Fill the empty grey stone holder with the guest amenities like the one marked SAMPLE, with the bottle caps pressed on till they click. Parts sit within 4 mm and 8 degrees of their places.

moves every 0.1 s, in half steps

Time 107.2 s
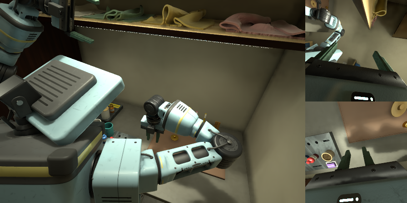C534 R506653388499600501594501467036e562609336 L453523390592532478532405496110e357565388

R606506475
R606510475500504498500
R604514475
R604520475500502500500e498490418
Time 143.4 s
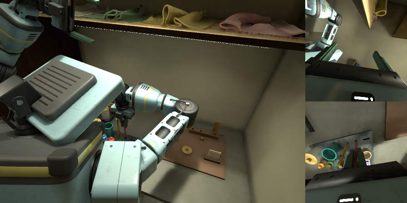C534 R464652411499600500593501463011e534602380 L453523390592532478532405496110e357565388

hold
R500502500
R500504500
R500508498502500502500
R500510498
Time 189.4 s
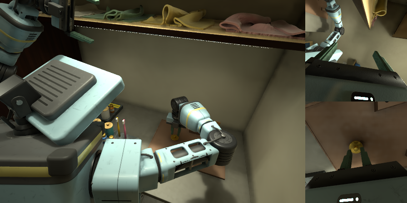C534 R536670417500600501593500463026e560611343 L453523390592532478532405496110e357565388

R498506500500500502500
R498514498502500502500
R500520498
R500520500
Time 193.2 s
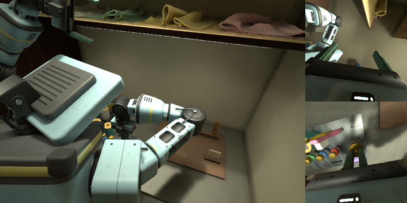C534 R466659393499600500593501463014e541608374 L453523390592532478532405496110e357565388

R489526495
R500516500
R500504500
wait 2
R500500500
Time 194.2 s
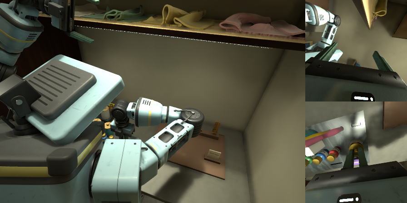C534 R465663393499600500593501463014e541611375 L453523390592532478532405496110e357565388

R502508500
R502508500
R500508500
R500508500
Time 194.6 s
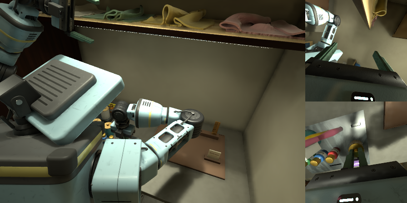C534 R465665393499600500593501463014e541611375 L453523390592532478532405496110e357565388

R500506500
hold
hold
R500502500500500500510
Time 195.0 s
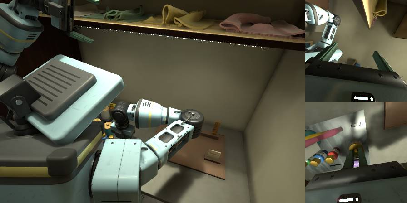C534 R465666393499600501593501463015e541612375 L453523390592532478532405496110e357565388

R500502500500500500507
hold
hold
R500496500
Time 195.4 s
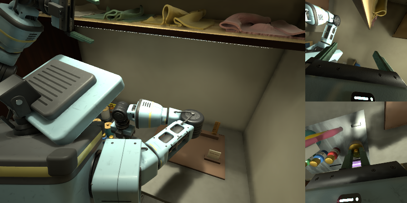C534 R465666393499600501593501463021e541612375 L453523390592532478532405496110e357565388

R500488500
R500478500
R500470500
R514462499500498500500
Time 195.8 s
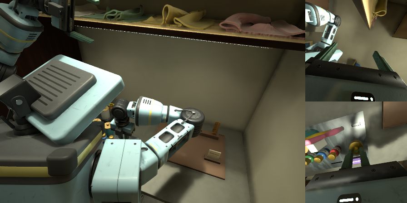C534 R465661393499600501593501463021e541610375 L453523390592532478532405496110e357565388

R536452496500492500500e525472471
R564452494500484500496e547474445
R590460491500474498500e560486422
R607474489500466498500e568494399
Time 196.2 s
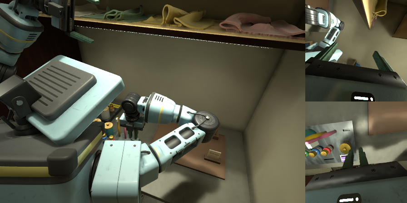C534 R481651391499600501597501477017e550606364 L453523390592532478532405496110e357565388

R613482489500460500500
R613488487500454500500
R611492487500450498500
R611496489500448498500
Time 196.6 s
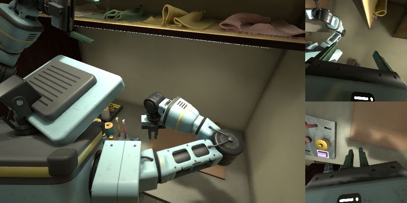C534 R502649389499600501600501506017e561606339 L453523390592532478532405496110e357565388

R611498489500448498500
R611498489500446498500
R609500489500444498500
R609502489500446500500
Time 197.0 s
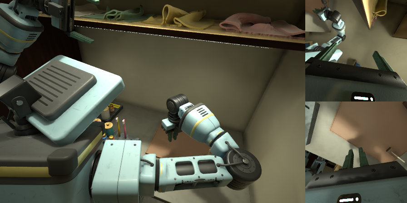C534 R529649386499600501587500549017e564607320 L453523390592532478532405496110e357565388

R611502489500446498500
R613504489500446498500e501506450
R613506489500448498500
R613508489500452498500
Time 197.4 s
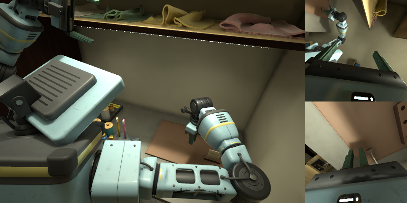C534 R551649384499600501566500575017e564608309 L453523390592532478532405496110e357565388

R611512487500456498500
R609518489500460498500
R605528489500466498500
R586534491500474500500
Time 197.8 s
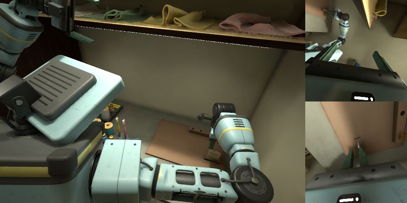C534 R574653381500600501542499591017e564607305 L453523390592532478532405496110e357565388

R552534495500486500500e502510502
R522526500500494498500e500510504
R506512503e500504502
Re500500502
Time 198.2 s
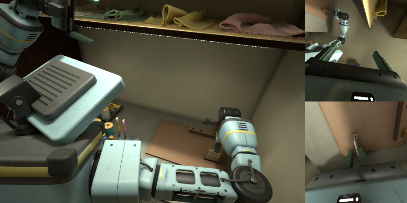C534 R582659381500600501536499593017e564608305 L453523390592532478532405496110e357565388

hold
hold
R500514500502500500500
R500528500502500502500
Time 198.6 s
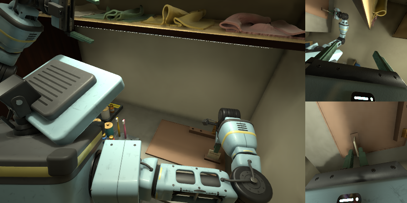C534 R582661381500600502536499593017e564608305 L453523390592532478532405496110e357565388

R500540500
R500544502
R500534502
R500522500
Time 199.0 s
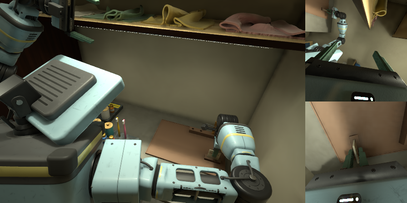C534 R582668381499600502536499593017e564608305 L453523390592532478532405496110e357565388

hold
hold
hold
R500500500500500500483
hold
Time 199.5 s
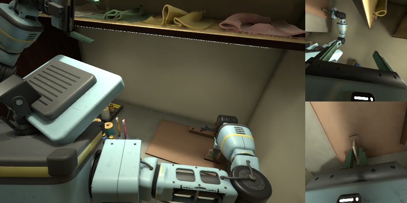C534 R582669381499600502536499593011e564608305 L453523390592532478532405496110e357565388

hold
hold
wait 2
R500490500
R500476500
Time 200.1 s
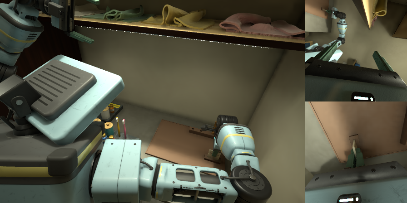C534 R582668381499600502536499593004e564608305 L453523390592532478532405496110e357565388

R500462500
R494454501
R468452501
R438456502
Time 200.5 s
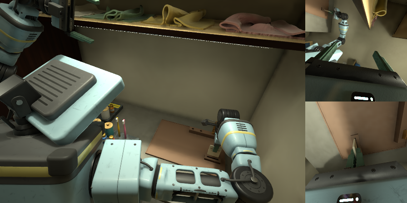C534 R579659381499600502536498593004e564608304 L453523390592532478532405496110e357565388

R412468503502500500500
R398478504e500504496
R392486503e501506506
R390492505502500502500
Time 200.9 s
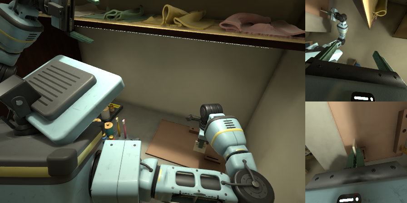C534 R559654381500600503536497593004e564608304 L453523390592532478532405496110e357565388

R390494505
R390496503
R390496503502500500500
R390498505
